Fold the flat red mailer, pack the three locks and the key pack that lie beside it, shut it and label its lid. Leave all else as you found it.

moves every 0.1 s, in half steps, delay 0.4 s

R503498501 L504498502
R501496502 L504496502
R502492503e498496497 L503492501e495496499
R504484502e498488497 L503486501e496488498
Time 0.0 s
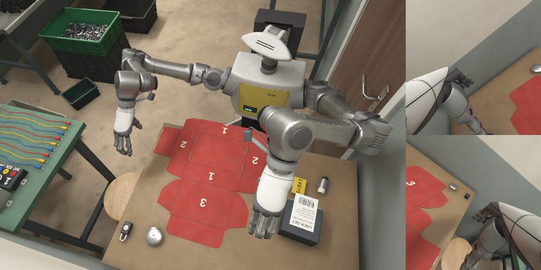C558 R417706378500600500470500405103t509490633i525612635m507613635r489613631e403695479 L525664298500600500530500595104t509510633i525388635m506387635r489387631e605659350

R504478502e500482496 L504480502e497482499
R504472502e500478496 L504474502e497476499
R501466502e497472495 L504466502e496470498
R501460502e497466495 L501460502e496464498
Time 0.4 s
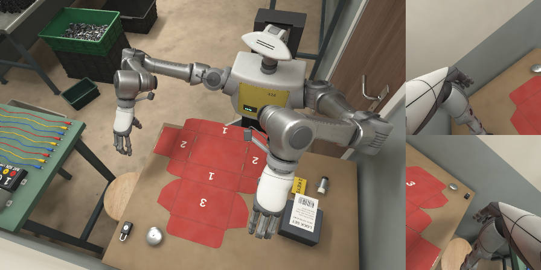C558 R417705378500600500470500405103t509490633i525612635m507613635r489613631e403694479 L525662298500600500530500595104t509510633i525388635m506387635r489387631e604658350

R503454501e499462494 L503456501e495460499
R504450502e497462490 L504450502e492456502
R502446503e497464488 L504446502e490456503
R502450503e497464490 L504450502e491458501
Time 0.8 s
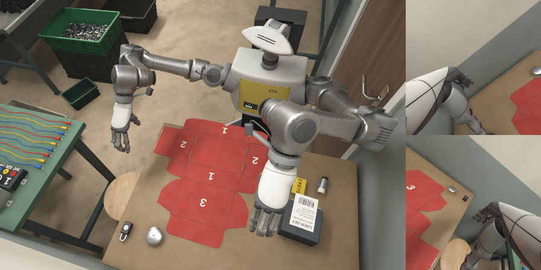C558 R417698378500600500469500405103t509490633i525612635m507613635r489613631e403688479 L525656298500600500530500595104t509510633i525388635m506387635r489387631e605652350

R503454501e498464492 L503454501e495460499
R503458501e499462494 L503458501e496460498
R503456501e499460494 L504456502e496458500
R504458502e500462496 L504458502e497462499
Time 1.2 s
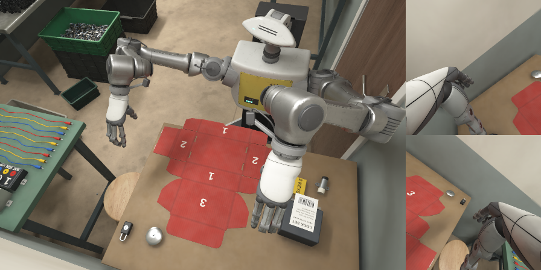C558 R417687378500600500469500405103t509490633i525612635m507613635r489613631e403679478 L525645298500600500530500595104t509510633i525388635m506387635r489387631e604642350

R504456502e500464496 L504458502e496462498
R502454503e499464494 L504456502e495460499
R501458502e499464494 L504458502e495460499
R503458501e499464494 L504458502e495460499
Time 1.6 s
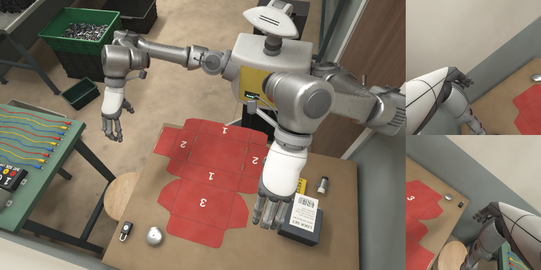C558 R417678377500600500469500405103t509490633i525612635m507613635r489613631e403670478 L525636298500600500530500595104t509510633i525388635m506387635r489387631e604633350

R504458502e499464494 L503458501e495462499
R504458502e498462497 L503458501e496462498
R504456502e500460496 L504456502e496460498
R502452503e499460494 L504454502e496458500
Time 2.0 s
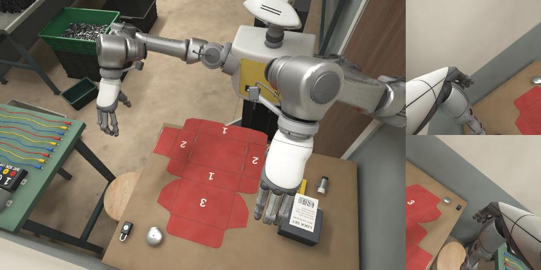C558 R417669378500600500469500405103t509490633i525612635m507613635r489613631e403661478 L525627298500600500530500595104t509510633i525388635m506387635r489387631e604624350

R502454503e499464494 L504456502e496460500
R503458501e499464494 L504458502e495462499
R503460501e499464494 L504460502e496462498
R504456502e499464494 L503456501e495460499
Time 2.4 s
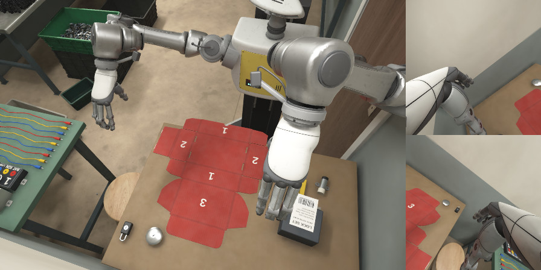C558 R417660378500600500469500405103t509490633i525612635m507613635r489613631e403652478 L525617298500600500531500595104t509510633i525388635m506387635r489387631e604615350

R504456502e499462494 L504456502e495460499
R504454502e499462494 L504456502e496460500
R502456503e499464494 L504458502e496460500
R502460503e499466494 L504460502e496462498
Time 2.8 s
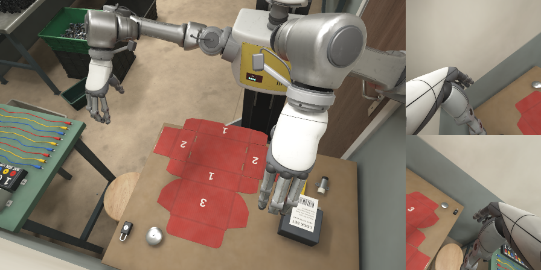C558 R417650378500600500469500405103t509490633i525612635m507613635r489613631e403642478 L525608298500600500530500595104t509510633i525388635m506387635r489387631e604606350

R503458501e499464494 L504458502e496462498
R503456501e498462492 L504456502e495460499
R504454502e499462494 L504456502e495460499
R504456502e499462494 L504456502e495460499
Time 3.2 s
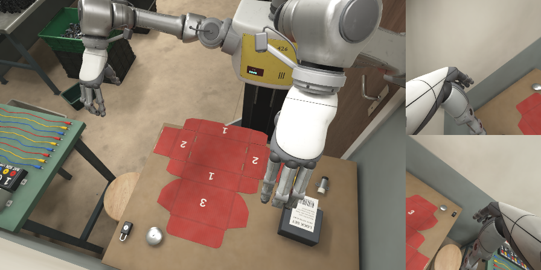C558 R417641378500600500469500405103t509490633i525612635m507613635r489613631e403633478 L525599298500600500530500595104t509510633i525388635m506387635r489387631e604596350

R504454502e499462494 L504454502e493458500
R502456503e499464494 L504456502e495460499
R502456503e499464494 L504458502e495460499
R504458502e499464494 L504458502e495460499
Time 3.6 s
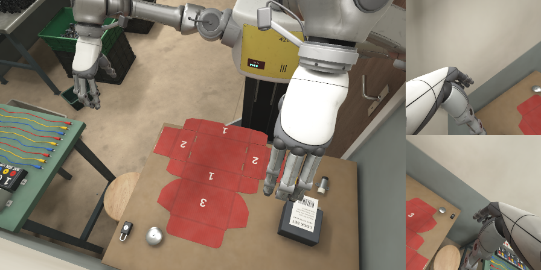C558 R417632377500600500469500405103t509490633i525612635m507613635r489613631e403624478 L524590298500600500530500595104t509510633i525388635m506387635r489387631e604587350

R504456502e498464492 L505456501e495460499
R504456502e498462492 L505456501e495460499
R504456502e499462494 L504458502e495460499
R504456502e499464494 L504458502e495460499
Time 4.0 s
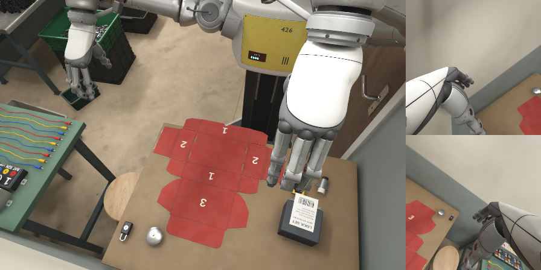C558 R417623378500600500469500405103t509490633i525612635m507613635r489613631e403615478 L524581298500600500530500595104t509510633i525388635m506387635r489387631e604578350

R504460502e498464497 L504460502e496462498
R502466503e500462500 L504466502e500464496
R502472503e499470498 L504472502e500472496
R504478502e499482494 L504480502e496482498
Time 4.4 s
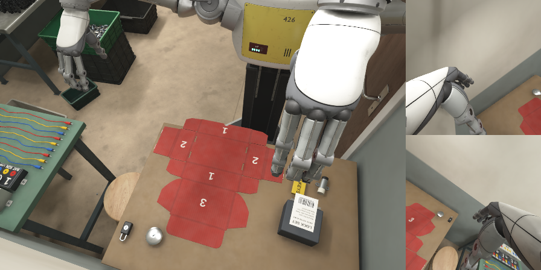C558 R417613378500600500469500405103t509490633i525612635m507613635r489613631e403605478 L525571298500600500530500595104t509510633i525388635m506387635r489387631e604568350

R504486502e498492492 L504486502e493490500
R503490501
hold
L504496502
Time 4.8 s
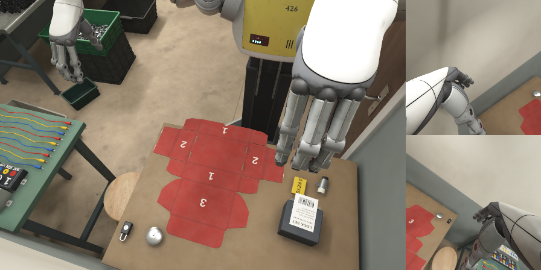C558 R417607378500600500470500405103t509490633i525612635m507613635r489613631e403596479 L525565298500600500531500595104t509510633i525388635m506387635r489387631e605560350

hold
R503496505
hold
B498497500
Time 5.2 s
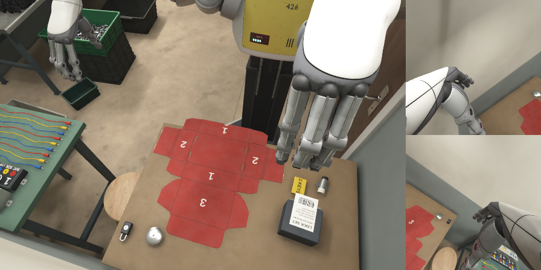C558 R417606377500600500470500405103t509490633i525612635m507613635r489613631e403595479 L524564298500600500530500595104t509510633i525388635m506387635r489387631e605559350

R504498502 B495488501
B490478502
B485468503
B480459503
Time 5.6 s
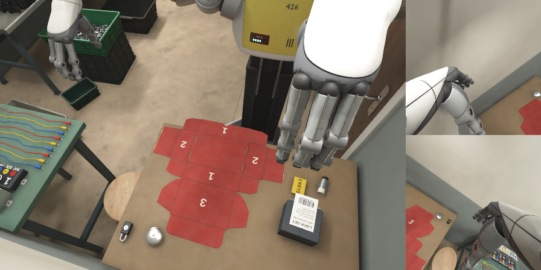C558 R417606378500600500469500405103t509490633i525612635m507613635r489613631e403595479 L524564298500600500531500595104t509510633i525388635m506387635r489387631e605559350

B477452503
B475447504
B474444505
B474443505
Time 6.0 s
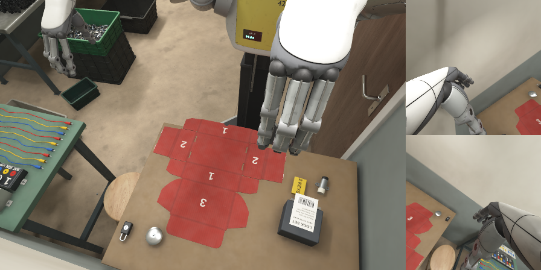C558 R410605384500600501470500405103t509490633i525612635m507613635r489613631e396594485 L518564305500600500530500595104t509510633i525388635m506387635r489387631e598559357

B474444504
B475446504
B477451504
B480458503
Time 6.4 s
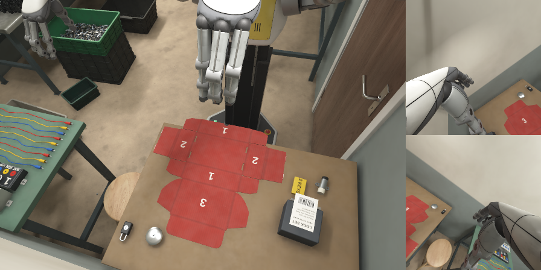C558 R390606401500600500471500404103t509490633i525612635m507613635r489613631e377594500 L499563324500600500529500596104t509510633i525388635m506387635r489387631e581559374

B483465502
B488474502
B493485501
hold
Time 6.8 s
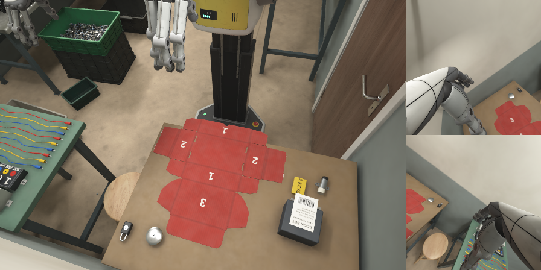C558 R372606416500600500473500404103t509490633i525612635m507613635r489613631e358595515 L482563340501600500527500596104t509510633i525388635m506387635r489387631e564559392

hold
hold
hold
hold
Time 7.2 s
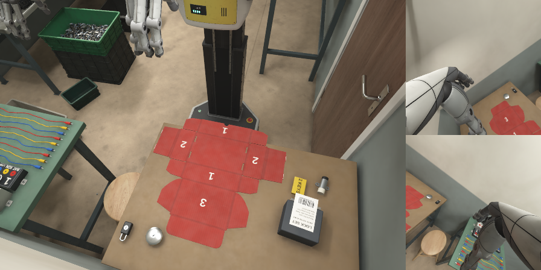C558 R364606423500600500473500404103t509490633i525612635m507613635r489613631e348595522 L475563347501600500527500596104t509510633i525388635m506387635r489387631e555559401

hold
hold
hold
hold
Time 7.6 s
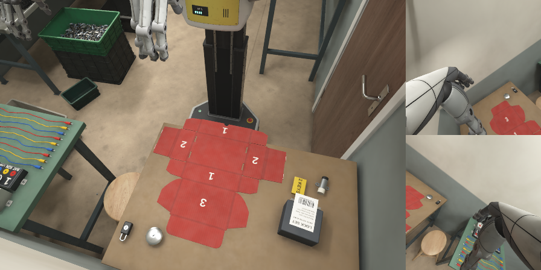C558 R366605421500600500473500404103t509490633i525612635m507613635r489613631e348595522 L477564346500600500527500596104t509510633i525388635m506387635r489387631e554559401

hold
hold
Li498500500m499510500r500504501
Li495500500m498537491r499525499
